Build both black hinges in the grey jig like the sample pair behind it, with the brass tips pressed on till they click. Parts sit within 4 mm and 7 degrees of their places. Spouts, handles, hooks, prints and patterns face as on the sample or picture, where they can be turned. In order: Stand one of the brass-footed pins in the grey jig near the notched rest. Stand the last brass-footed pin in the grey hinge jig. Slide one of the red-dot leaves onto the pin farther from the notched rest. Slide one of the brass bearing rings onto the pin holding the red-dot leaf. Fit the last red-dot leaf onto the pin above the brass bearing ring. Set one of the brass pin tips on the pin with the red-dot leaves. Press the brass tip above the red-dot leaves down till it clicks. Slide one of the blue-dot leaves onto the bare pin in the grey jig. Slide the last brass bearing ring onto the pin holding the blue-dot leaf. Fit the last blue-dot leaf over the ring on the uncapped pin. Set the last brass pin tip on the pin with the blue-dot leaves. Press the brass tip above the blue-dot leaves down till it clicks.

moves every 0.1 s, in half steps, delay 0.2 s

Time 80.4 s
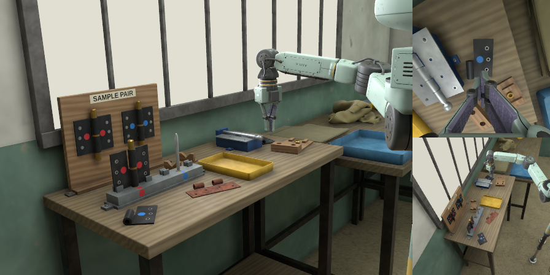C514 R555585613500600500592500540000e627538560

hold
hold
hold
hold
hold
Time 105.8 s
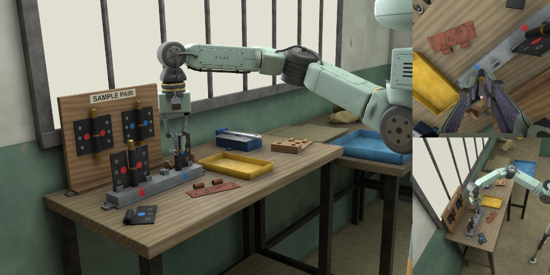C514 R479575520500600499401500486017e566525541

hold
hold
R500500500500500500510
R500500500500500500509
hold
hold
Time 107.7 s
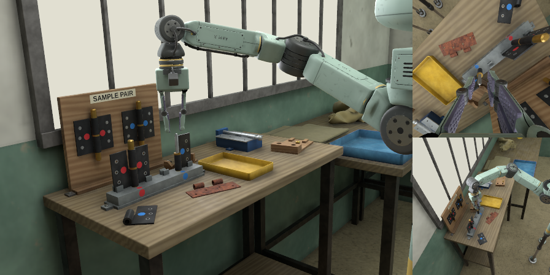C514 R478557514499600500401499487027e565518535

R481538403504504500500
R475542404504504500500
R468546413
R459548417503502501500
R452552421504504500500
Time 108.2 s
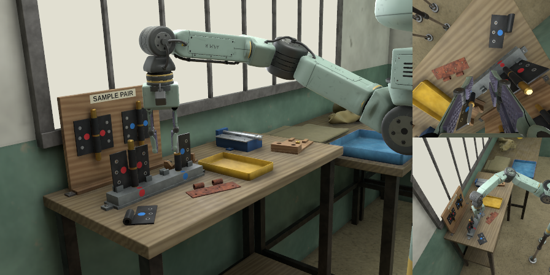C514 R473566489500600505401500490034e555518526

R449554428505504502500
R447554433
R452548442504502503500
R460540451
R472528465503502501500
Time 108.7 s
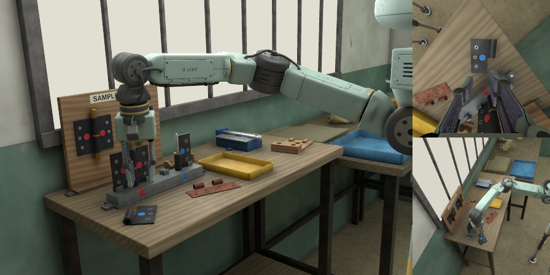C514 R461579470500600508400500492034e541525510

R481518478
R491508491
R496502497
hold
hold
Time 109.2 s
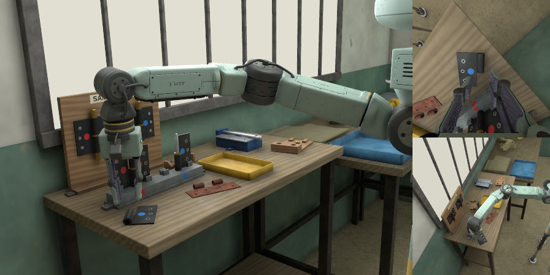C514 R455585463500599510400501494034e535530500

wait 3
R503508485501502502500
R504516470
R505524463500504500500
R504530470
R504532482
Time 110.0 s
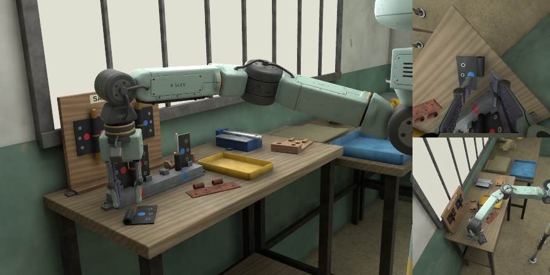C514 R455587459499599511400500495034e534531498

R502528495
R500516500
hold
R500500500
R500500500500500500466
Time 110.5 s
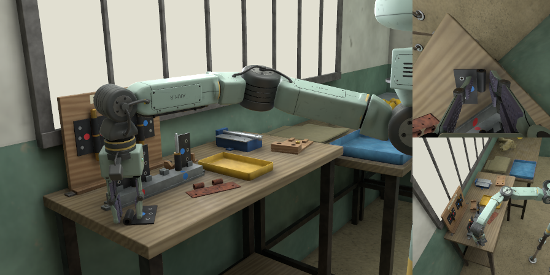C514 R456593456499599510400500496034e533534498

hold
hold
hold
hold
hold
hold
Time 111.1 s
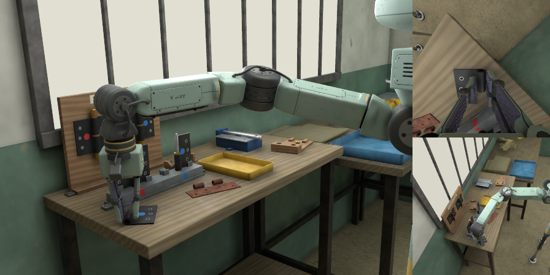C514 R456593456499599510400500496019e533534498

hold
hold
hold
hold
hold
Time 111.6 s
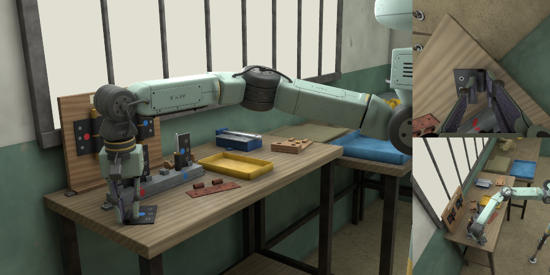C514 R456593456499599510400500496019e533534498

R500482500
R501464502501504502500
R506450511505512509500
R508450519508522514500e520456519
R509456525510528518500e524454523
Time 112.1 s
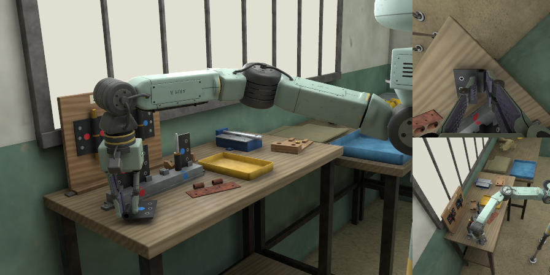C514 R456589457498599511400499498019e533532498

R510466526510532518500
R511474528509532520500e519482531
R511474528508532523500e519490535
R511474528508532523500e517498534
R511472528507532521500e516496530
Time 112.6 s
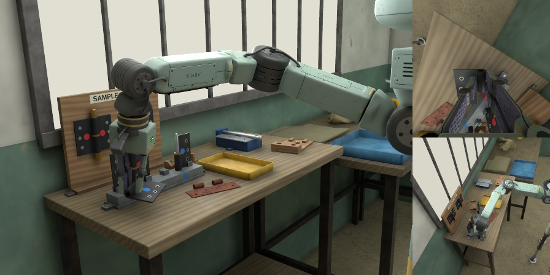C514 R459579463485597521405480523019e539523504

R511472528505532522500e518494529
R510472526505530525500e516500530
R510472526505530525500e517498527
R511474528503530526500
R513474527503528526500e520488523
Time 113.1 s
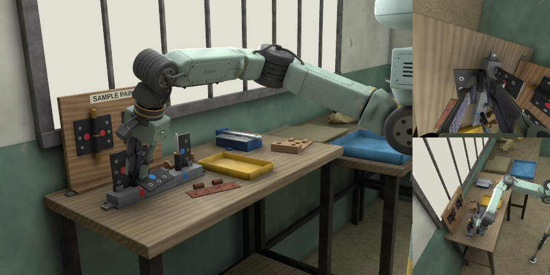C514 R461572471472591532422459547019e544522513

R512474526501528527500e514504526
R511476528500528530500e514506526
R511478528500528530500e520496523
R512476530500526530500e523488522
R512476530498526530500
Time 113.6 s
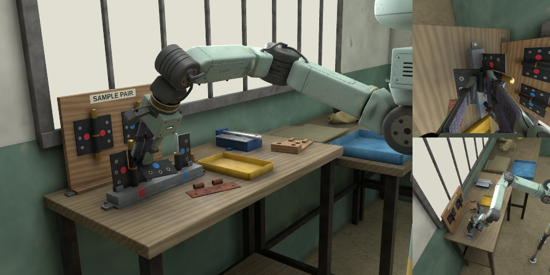C514 R464566478459581542449442564019e548521520

R512478530497526531500
R514480529497524531500
R514482529497524531500
R512484530495522532500
R513486532495522532500
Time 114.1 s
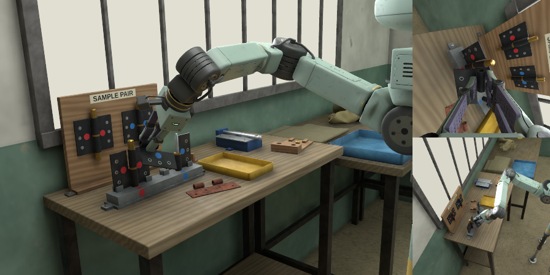C514 R468560486448569550483434573019e554518526

R513486532493520533500
R515486531493520533500
R514488533491518534500
R514492533491518534500
R514494533492516536500
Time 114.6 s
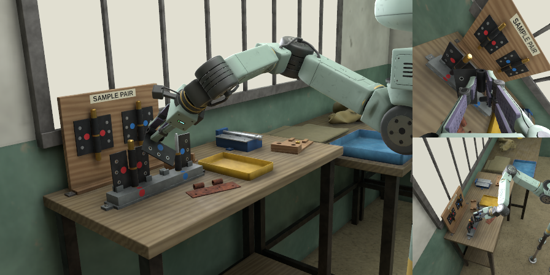C514 R471557494439555557517438577019e560518531

R516494533492516536500
R517496534490514535500
R516498537490514535500
R516498537491512537500
R515500535491510537500e524514523
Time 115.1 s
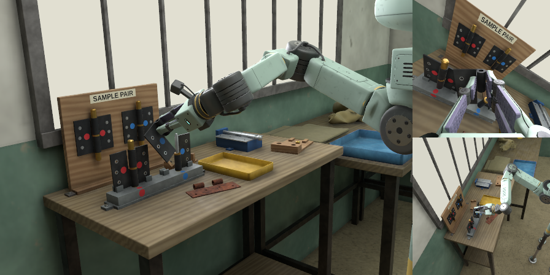C514 R475555503432539562545455577019e566521538

R517500534489510538500e527510524
R515498535489508538500e524520523
R515498535488508536500e522528524
R514498533489506534500
R513498527493504529500
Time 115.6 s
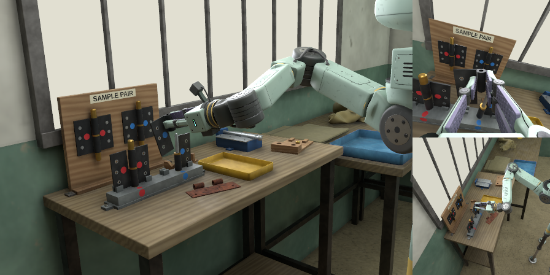C514 R479555512427521565563482576019e573526545

R511500519494502522500e515510510
R506500511496502514500e508494502
R503498505498502508500e504490500
R501498502499500503500
hold
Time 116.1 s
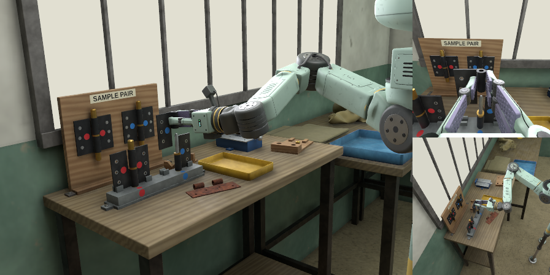C514 R481555518426510567567500574019e578529549

hold
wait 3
R501510497498502501500
R503522496497502499500
R501528497e492502498
R501526497e491492491
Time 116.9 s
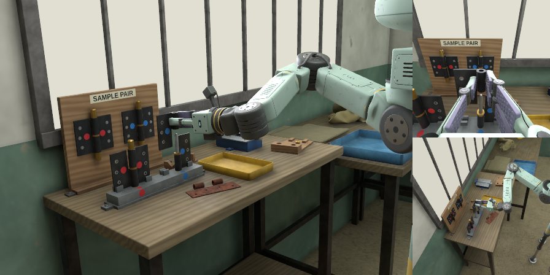C514 R482557517427511567567501574019e577529549

R500532496e487488489
R500540496e486498492
R501544497e485508494
R501542497e485504493
R501534497e485494490
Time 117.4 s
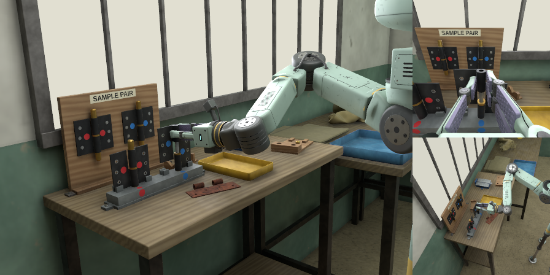C514 R482567517427511567568500574019e574530547

R500526500e487492489
R500514500e494494494
R500504500
hold
hold
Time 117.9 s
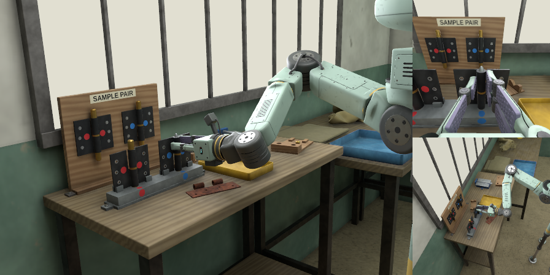C514 R482573517427511567568501574019e571528545

hold
R500502500499500498511
hold
hold
hold
hold
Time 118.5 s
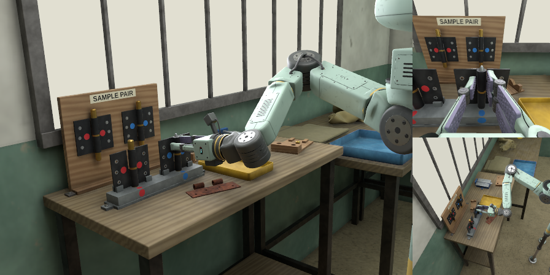C514 R482573517427512567568500574025e571528545

hold
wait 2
R512496489
R528492480498500501496
R543474488490504499500
R553454510481508494500
